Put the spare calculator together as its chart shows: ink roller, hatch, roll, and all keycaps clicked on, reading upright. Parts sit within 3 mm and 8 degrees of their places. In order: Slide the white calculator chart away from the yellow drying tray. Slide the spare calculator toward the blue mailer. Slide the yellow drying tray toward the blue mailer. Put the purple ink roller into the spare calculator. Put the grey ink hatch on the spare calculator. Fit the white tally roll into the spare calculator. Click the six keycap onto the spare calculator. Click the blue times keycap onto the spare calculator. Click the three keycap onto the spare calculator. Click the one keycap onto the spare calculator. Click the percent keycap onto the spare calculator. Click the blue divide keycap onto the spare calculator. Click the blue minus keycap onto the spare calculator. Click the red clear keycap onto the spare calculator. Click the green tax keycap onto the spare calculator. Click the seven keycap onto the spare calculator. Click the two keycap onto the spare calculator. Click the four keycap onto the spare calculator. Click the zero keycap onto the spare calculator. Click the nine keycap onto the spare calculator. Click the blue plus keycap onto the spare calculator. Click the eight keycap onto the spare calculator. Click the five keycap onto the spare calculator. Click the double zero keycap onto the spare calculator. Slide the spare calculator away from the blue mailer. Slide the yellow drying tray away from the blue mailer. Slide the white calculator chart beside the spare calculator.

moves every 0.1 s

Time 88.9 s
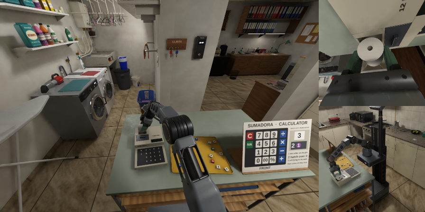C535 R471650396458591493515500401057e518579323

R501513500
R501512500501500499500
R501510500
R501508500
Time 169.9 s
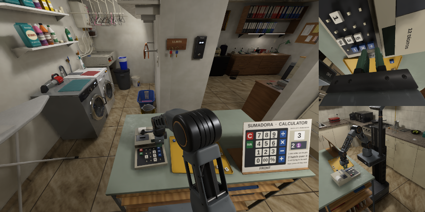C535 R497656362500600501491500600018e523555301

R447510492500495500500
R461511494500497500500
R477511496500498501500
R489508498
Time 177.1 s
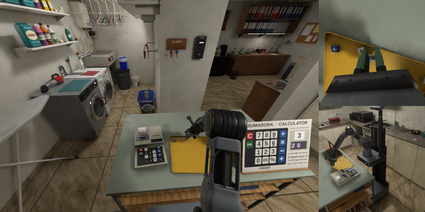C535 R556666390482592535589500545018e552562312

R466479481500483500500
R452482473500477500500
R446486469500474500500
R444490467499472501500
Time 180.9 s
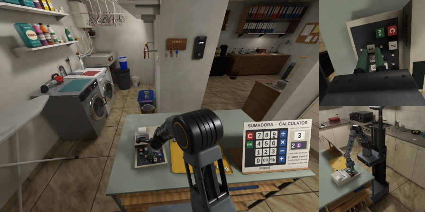C535 R484663347461592494485500599018e525553299

hold
hold
R501498500
R500495500
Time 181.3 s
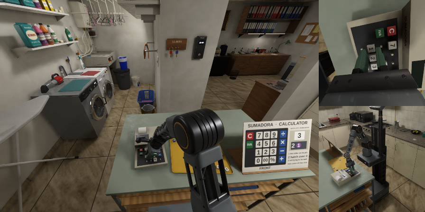C535 R484662347461592494485500599023e525553298

R508492499500503500500
R521491498500507500500
R538492496500513500500
R552494494500518500500
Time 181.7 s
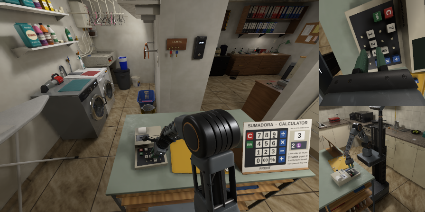C535 R496659346460592500499500600023e530550294

R561497493500520500500
R564500493500521500500
R564501493499522499500
R565502493499522499500
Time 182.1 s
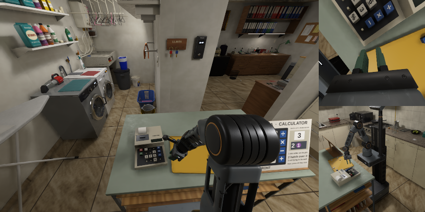C535 R523658343462592512531500595023e540546286

R565503493500522499500
R565504493500522499500
R565504493499522499500
R565504493499522499500
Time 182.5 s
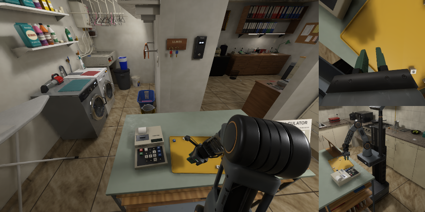C535 R551660340468592523560501580023e548545283

R565505493500522499500
R565506493500522499500
R566507493499522499500
R566508493499522499500
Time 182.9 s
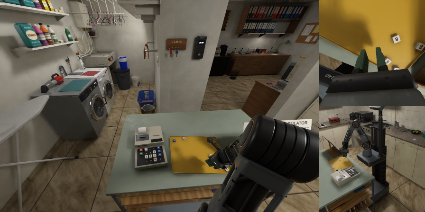C535 R579662337477592532582501557023e558547283

R560509493500520499500
R551509494500517499500
R538509496500513499500
R524509498500508499500
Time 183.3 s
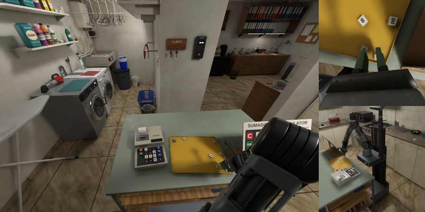C535 R598666334485592537593500537023e568551284

R513507499500504500500
hold
hold
hold
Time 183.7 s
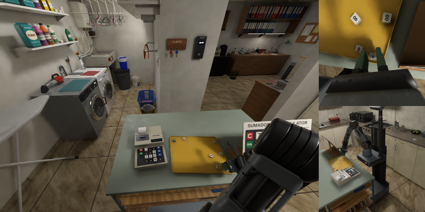C535 R600667334486592537594500535023e570552285

hold
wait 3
R500504500499501500500
R501508500
R501509500
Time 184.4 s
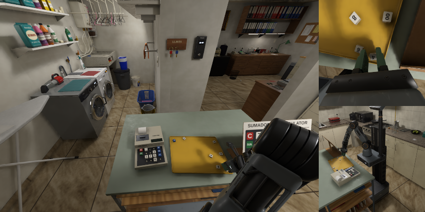C535 R600668334486592536594501535023e571553286

R500507499
R500504499
R500501500
hold
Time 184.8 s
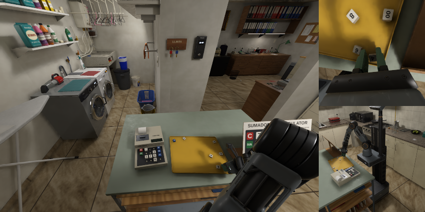C535 R601670334486592536594500535023e572553287

hold
R500500500500500499477
hold
hold
hold
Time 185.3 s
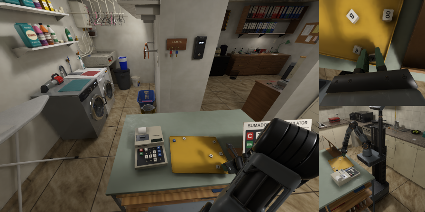C535 R601670334487592536594500535019e572553287

hold
hold
R500498500
R500494500
R493487501500495501500
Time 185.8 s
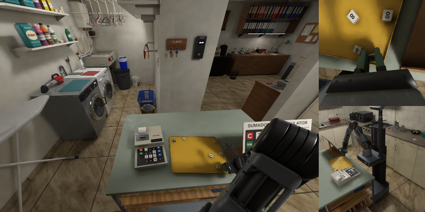C535 R601669334487592536594500534018e571553286

R480481503500487501500
R462480506500476500500
R445482508500463500500
R434486508500456501500
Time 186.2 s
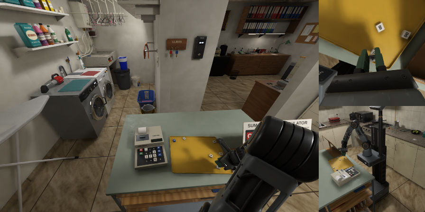C535 R585661336476592529577500564018e562549284

R431489508500453501500
R431492508500452501500
R431494508500453501500
R431495507500453502500
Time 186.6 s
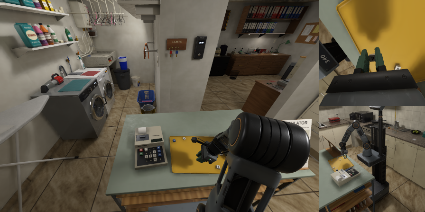C535 R556658340463593507518500598018e552547287

R432496507500452502500
R433497508500452501500
R433498509500452501500
R433500508500452501500
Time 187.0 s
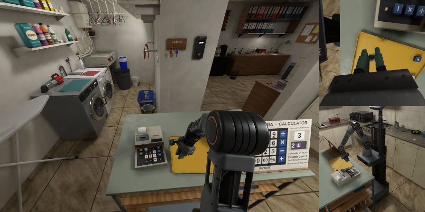C535 R531656342466592483457501590018e541549294

R434501509500453501500
R434502509500453501500
R434503510499452501500
R439504510499455501500
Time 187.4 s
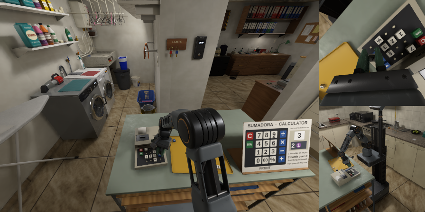C535 R499656347488592463405501532018e526556304

R447506509500461501500
R460507506500471501500
R474508504500482501500
R487506503500490501500
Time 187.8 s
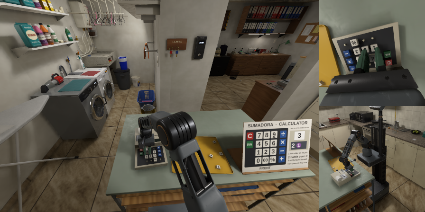C535 R482659349505592461401501488018e513565309

hold
R499501500
hold
hold
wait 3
